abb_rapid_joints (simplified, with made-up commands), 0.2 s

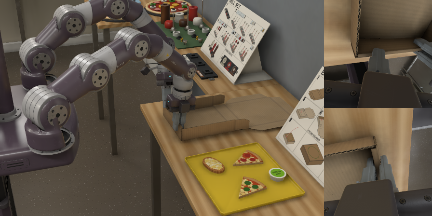R joints -27 68 -5 68 2 54 112, 513 47 980, -10 -1 -100, -99 -5 10, 11. L joints 10 50 15 76 31 53 -30, 509 175 1003, -9 -43 -90, 6 -90 43, 0. Torso joints 833. Base. Camera 42 -1386 1896, 24 84 -49, 96 -28 -1
T_ROB_R: MoveAbsJ [-26.7,68.2,-4.6,67.7,2.4,54.2,112.1], v10, fine, tool0;
T_ROB_R: g_MoveTo 11.2;
T_ROB_L: MoveAbsJ [9.9,49.9,15.1,76.3,31.0,53.1,-29.9], v10, fine, tool0;
T_ROB_L: g_MoveTo 0.0;
Set_torso [832.6];
Set_base [0.0,0.0,0.0];

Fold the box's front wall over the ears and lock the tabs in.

T_ROB_R: MoveAbsJ [-26.6,68.3,-4.9,67.2,2.4,55.2,111.6], v10, fine, tool0;
T_ROB_R: g_MoveTo 9.4;
T_ROB_L: MoveAbsJ [9.7,50.6,15.4,76.1,30.6,52.0,-29.6], v20, fine, tool0;
Set_torso [831.8];
Set_base [0.1,0.0,0.0];
